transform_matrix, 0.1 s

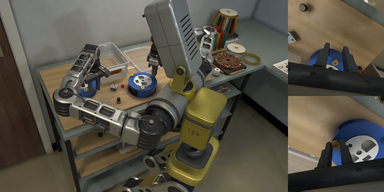R 296 -281 914, 0 0 -100, -21 98 0, 18. L 454 27 933, 0 0 -100, 25 97 0, 30. Base. Camera -172 693 1705, 35 -66 -66, -85 -52 7
right matrix: -0.978 -0.210 -0.002 0.296 -0.210 0.978 0.000 -0.281 0.002 0.000 -1.000 0.914; gripper: 0.018
left matrix: -0.968 0.251 0.000 0.454 0.251 0.968 0.000 0.027 0.000 0.000 -1.000 0.933; gripper: 0.030
base: 0.000 0.000 0.000

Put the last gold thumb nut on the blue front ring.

right matrix: -0.978 -0.209 0.000 0.296 -0.209 0.978 0.000 -0.281 0.000 0.000 -1.000 0.909; gripper: 0.000
